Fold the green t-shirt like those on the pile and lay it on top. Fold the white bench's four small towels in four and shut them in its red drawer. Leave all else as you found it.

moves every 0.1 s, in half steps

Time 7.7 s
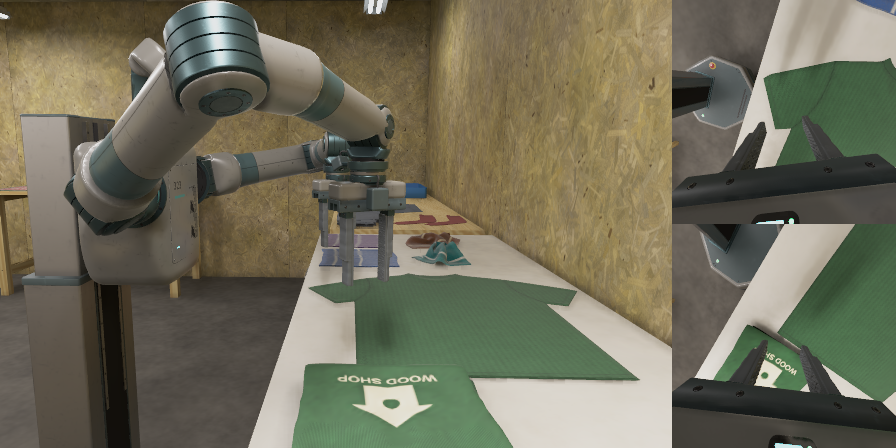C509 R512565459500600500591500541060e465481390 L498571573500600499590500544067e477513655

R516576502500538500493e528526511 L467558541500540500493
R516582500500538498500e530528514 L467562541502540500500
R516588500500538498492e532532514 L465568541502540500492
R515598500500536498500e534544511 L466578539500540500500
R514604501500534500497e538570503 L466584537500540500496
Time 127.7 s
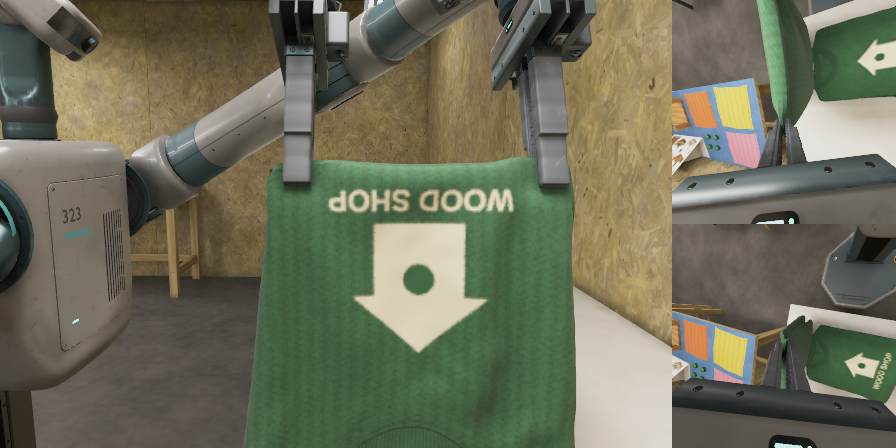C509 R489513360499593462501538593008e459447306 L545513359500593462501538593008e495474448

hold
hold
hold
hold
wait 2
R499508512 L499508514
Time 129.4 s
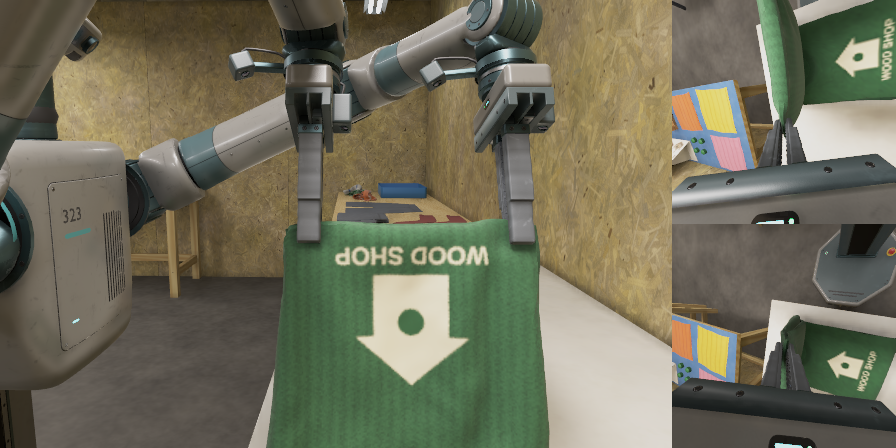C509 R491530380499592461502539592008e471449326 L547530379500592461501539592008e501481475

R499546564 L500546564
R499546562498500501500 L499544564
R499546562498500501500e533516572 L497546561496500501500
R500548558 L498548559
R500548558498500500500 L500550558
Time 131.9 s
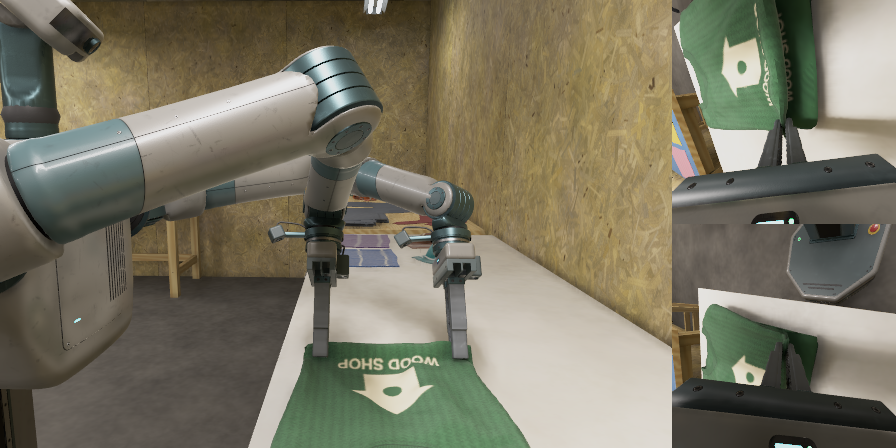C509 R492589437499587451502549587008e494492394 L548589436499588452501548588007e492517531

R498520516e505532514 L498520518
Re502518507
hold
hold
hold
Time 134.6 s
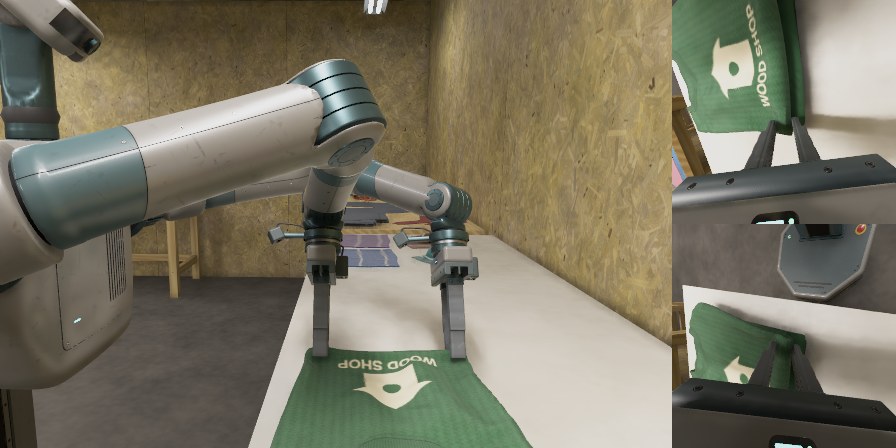C509 R492590443499591459502541591030e496494392 L548590442500591459501541591031e492515532

R500476543529500499500 L500476541531500500500
R498470541529500499504 L500470543529500499504
R500462535525500498500 L500460543525500498500e502452482
R499454529523500500507 L501452546523500500510
R499442529523500500500 L501440554523500500500
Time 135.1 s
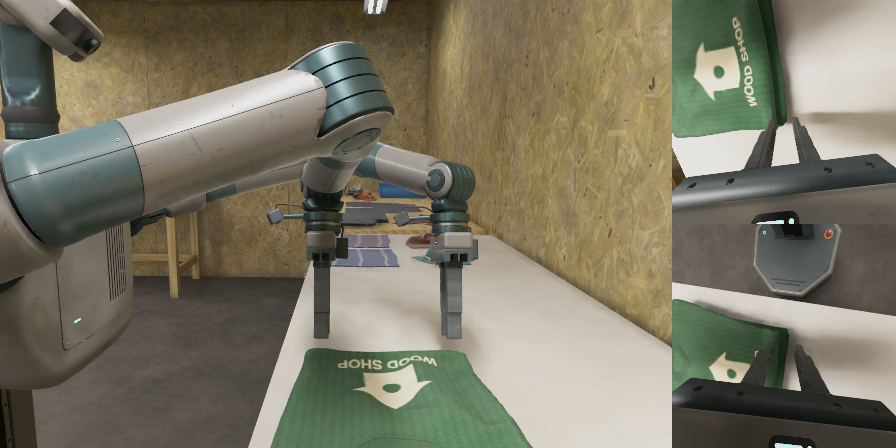C509 R492584451500597478502522597041e497490385 L548584451500597477502523597031e492505529

R499430531525500500507 L503428563525500500517
R500422535525500500500 L505420571527500499500
R498420534525500498500 L505420571527500499503
R497432528523500500500e497472472 L503432561523500500500e490454491
R499448522518500500500 L501448546518500500500
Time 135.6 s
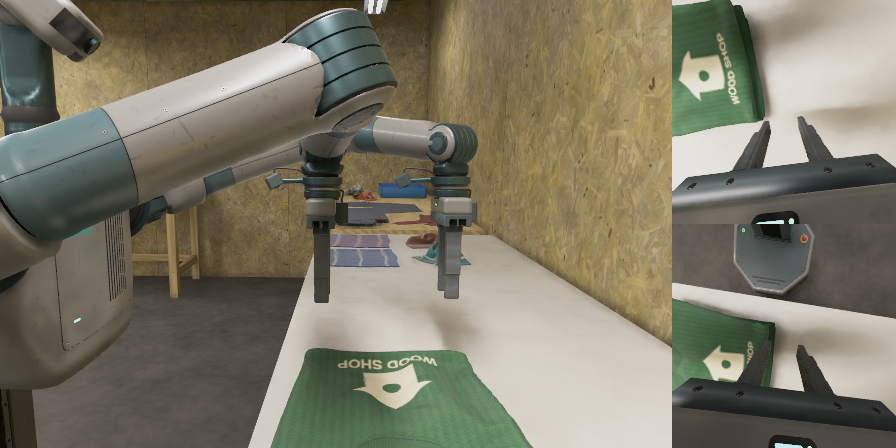C509 R492570457500600494502506600048e497484378 L549570464500600493502507600051e489495529

R499468512 L500468527
R499484506504500499503
hold
R498498500
hold
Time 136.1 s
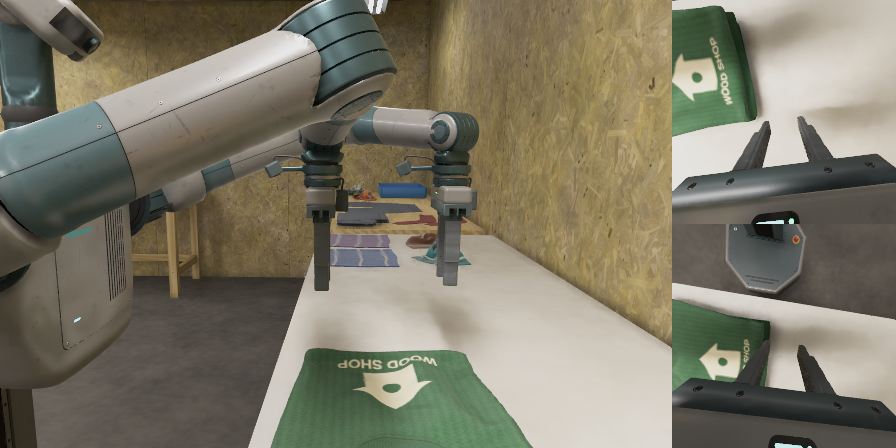C509 R492565460500600500502500600051e496482377 L549565469500600500502500600051e488491528

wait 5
L499498496
hold
hold
hold
hold
B500501500
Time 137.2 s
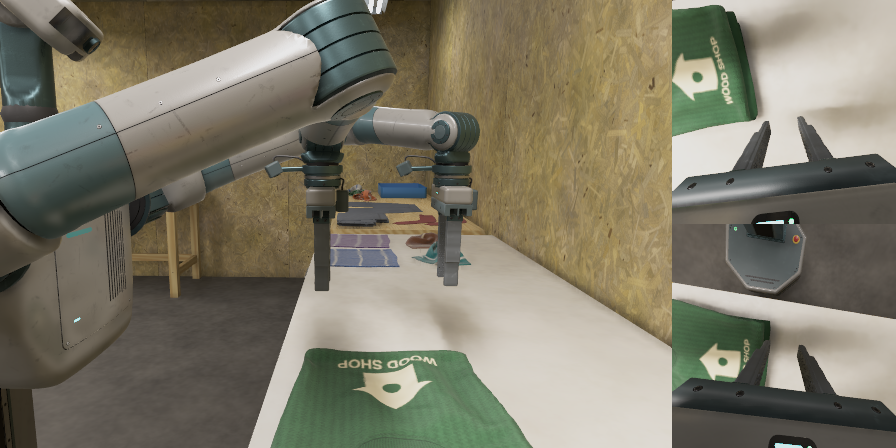C509 R492565460500600500502500600051e496482377 L549565469500600500502500600051e488492528

B500504500
B499508500
B498512500
B498516500
B497520500
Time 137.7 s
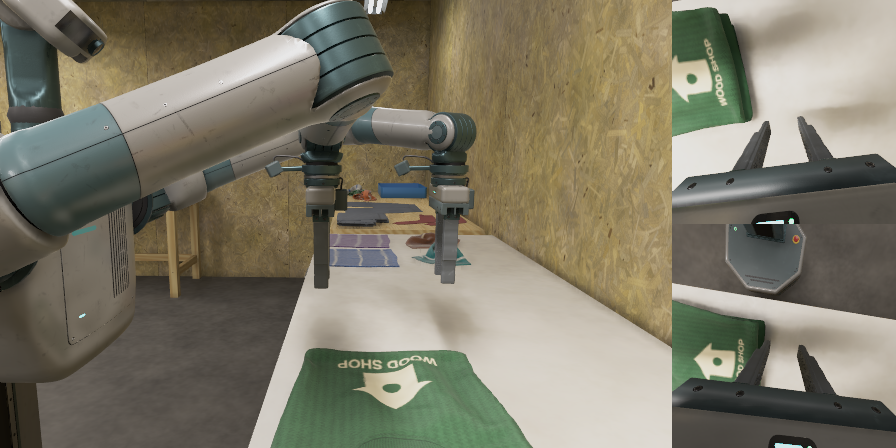C509 R492565465500600500502500600051e496482382 L549565474500600500502500600051e488492533

B497524500
B496528500
B496532500
B495536500
L496496499 B495539501
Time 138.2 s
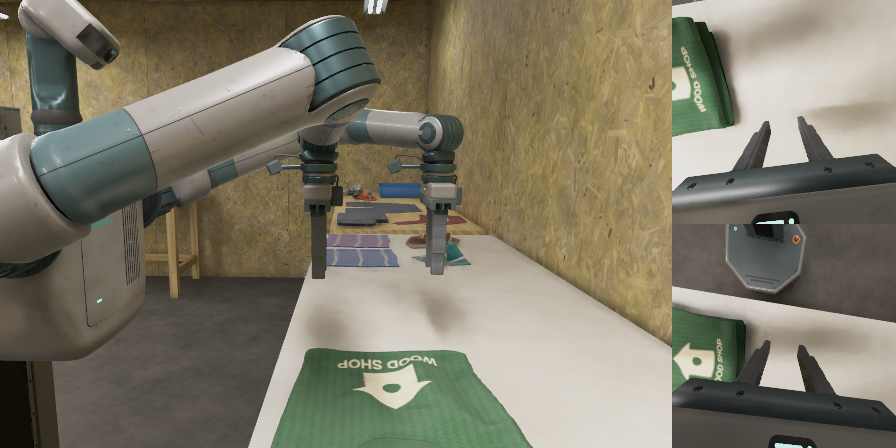C509 R490565481500600500502500600051e494482398 L547565490500600500502500600051e486492549

B494542501
B494545500
B494549500
B493552501
B493555501
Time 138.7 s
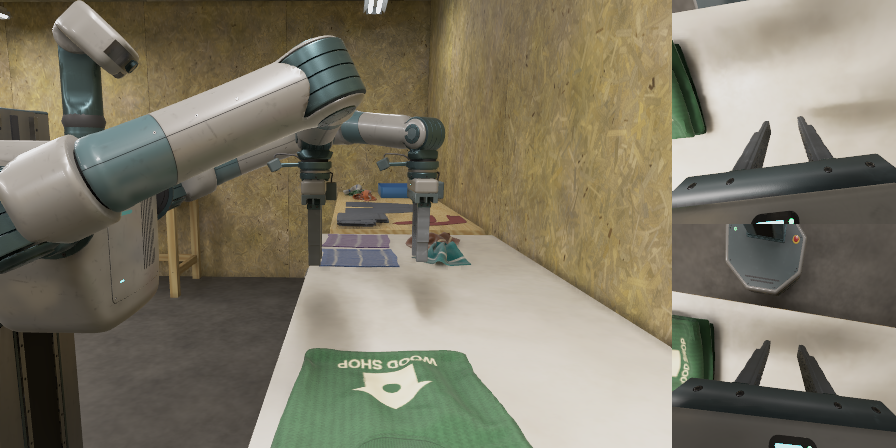C509 R487565507500600500501500600051e491482424 L544565516500600500501500600051e482491575

B493557500
B492559500
B491562501
B491564501
B492565500
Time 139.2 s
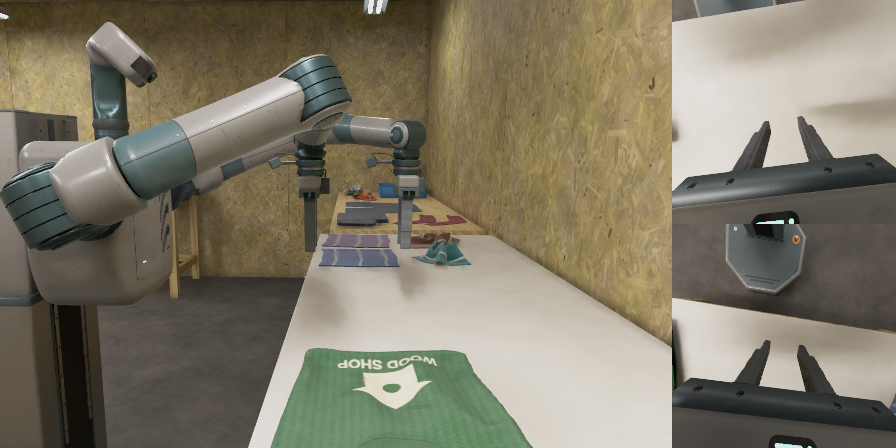C509 R482565540500600500501500600051e487482457 L539565550500600500501500600051e478491609

B492567501
B491569501
B490570500
B490570500
B491571501
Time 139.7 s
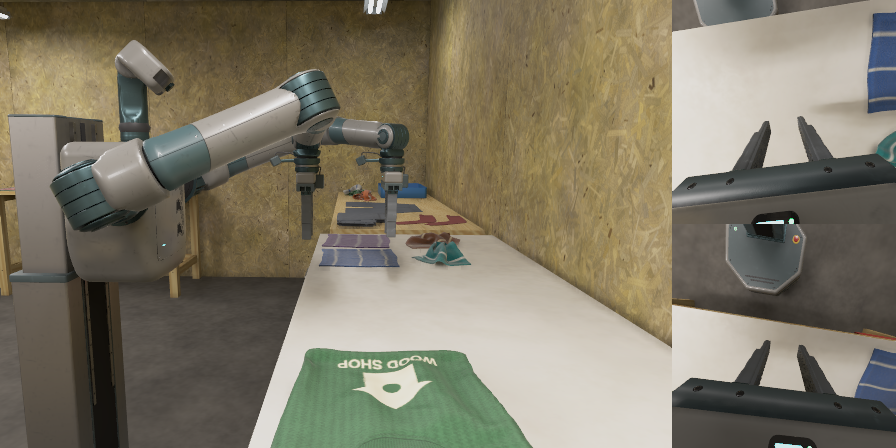C509 R478565579500600500501500600051e482482495 L535565588500600500501500600051e473491647

L499498498 B491571501
B491572501
B490572501
B490571500
B491571500
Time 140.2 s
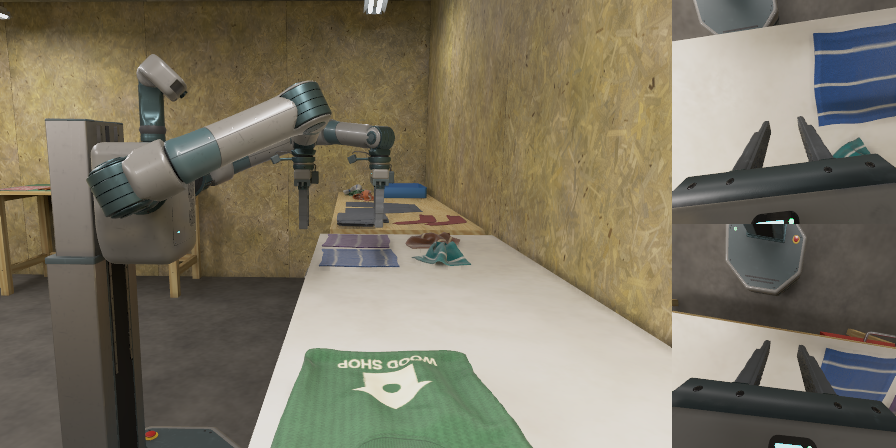C509 R473565619500600499501501600051e478482535 L530565628500600500501500600051e468491686

B491570501
B491569501
B491568501
B491566500
B491564500
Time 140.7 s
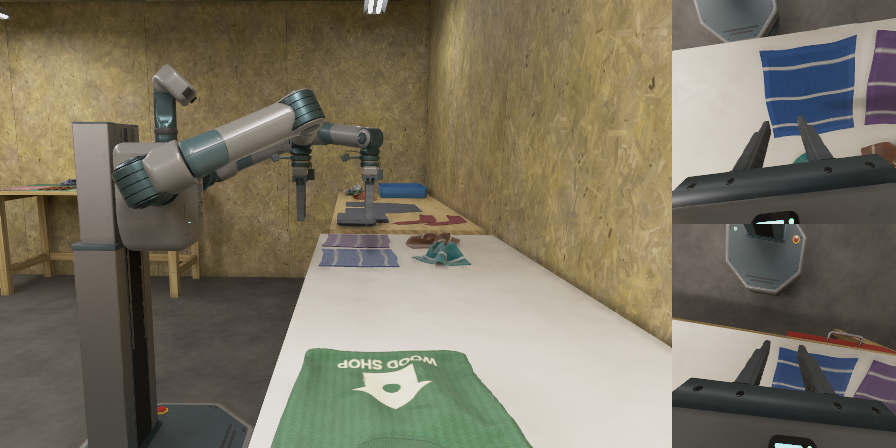C509 R468565657500600499501501600051e473482573 L525565666500600500500500600051e463491724

B492563501
B492561501
B492558500
B493556500
B493553501
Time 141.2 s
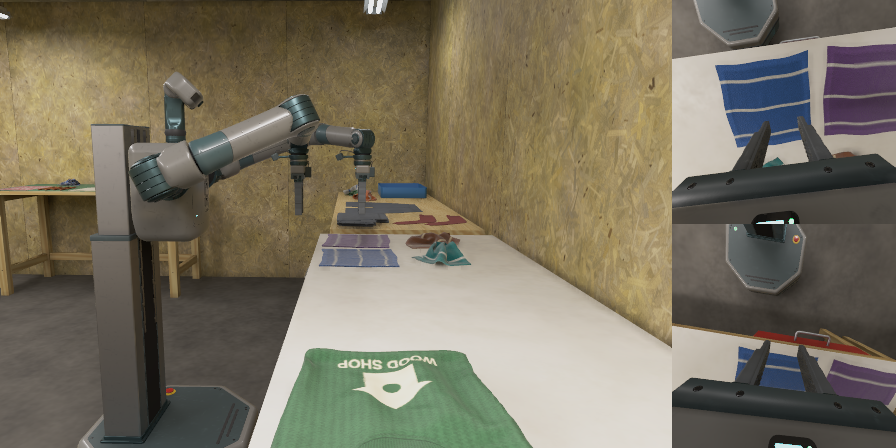C509 R464565687500600499500501600051e469482606 L521565696500600500500500600051e459491758

B493550501
B494547500
B495544500
B495540500
B495537501
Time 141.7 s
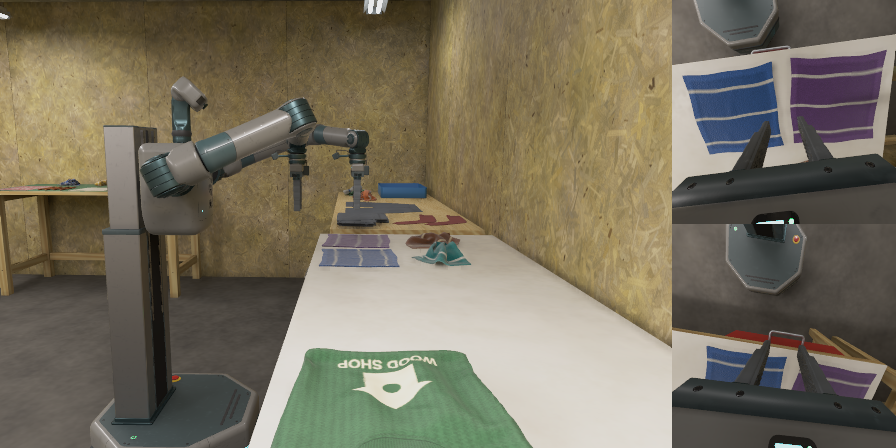C509 R461565715500600499500501600051e466482632 L518565725500600500500500600051e456491783

B495534501
B496530500
B497526500
B497522500
B497518500
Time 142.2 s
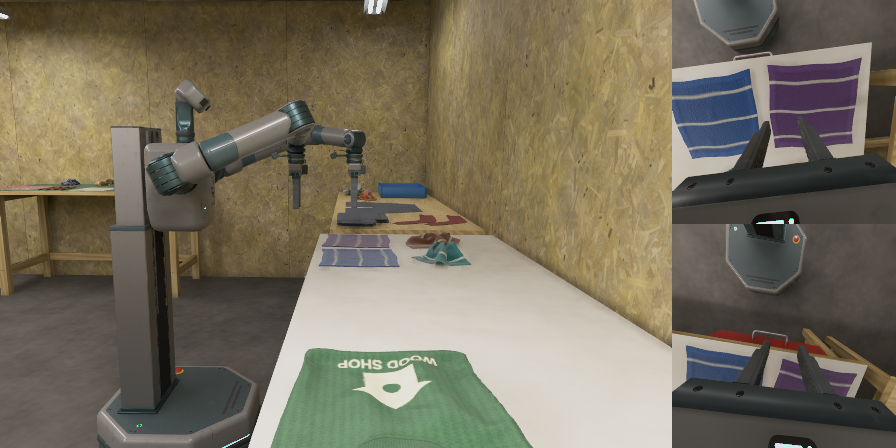C509 R458565730500600499500501600051e464482648 L515565740500600500500500600051e453491799

B498514500
B499509500
B499505500
hold
hold
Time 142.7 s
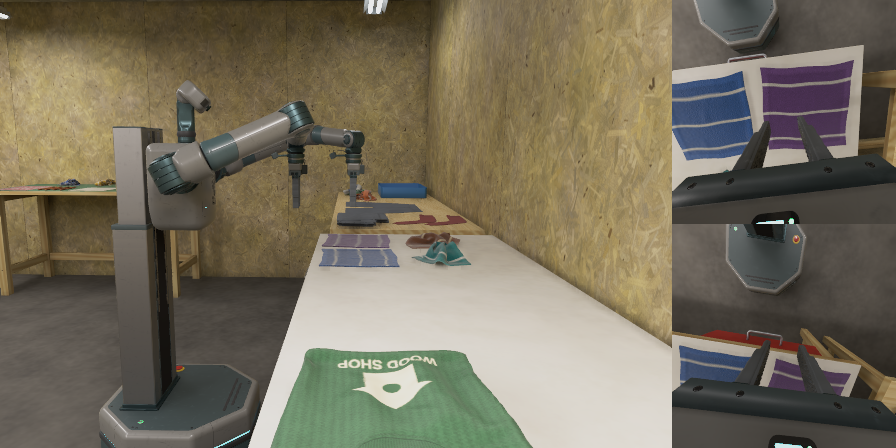C509 R458565736500600500500500600051e463482652 L515565746500600500500500600051e453491804

hold
hold
hold
R512498478500504500500 L504498493500506500500
R526498453500510500497 L512498484500514500500
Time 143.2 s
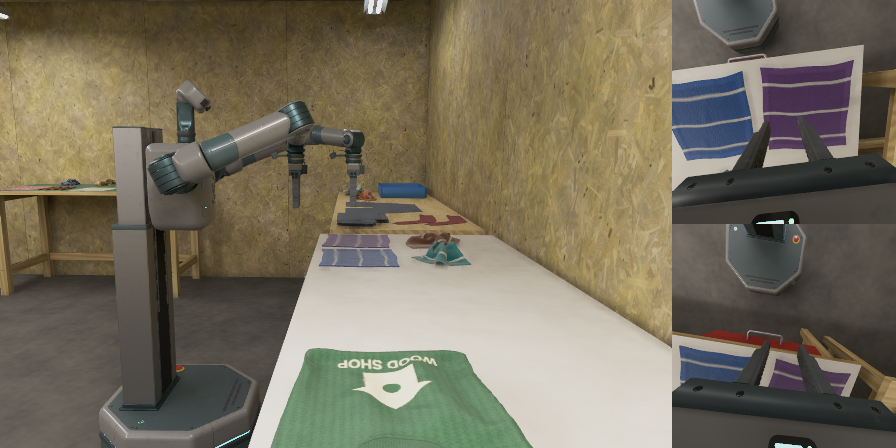C509 R458565735500600499500501600051e463482652 L515565746500600500501500600051e453492803

R546500425500518500500 L521500474500524500500
R556502409500524500500 L526502469500530500497
R564504403500526500500 L530502470500534500500
R565506403500528500500e510506410 L530502470500536500500
R565508403500528502500e507506413 L528504470500536502500
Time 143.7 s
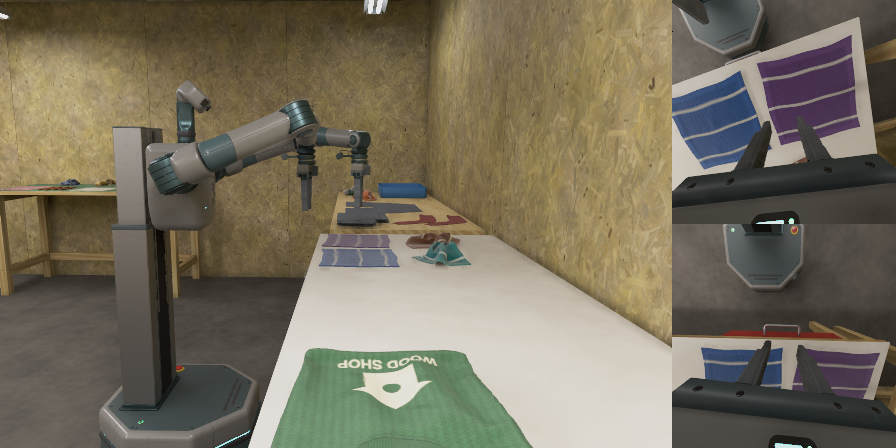C509 R470566718500600500517500599048e466482634 L521565740499600499522501598048e458494797

R567508405500530502497 L528506470500536502500
R566508407500530500500 L528508470500536500500
R567510412500530500500 L528512470500536500497
R567512414498532500500 L528512472500534500500
R568512418498532500500 L526512471500534500500
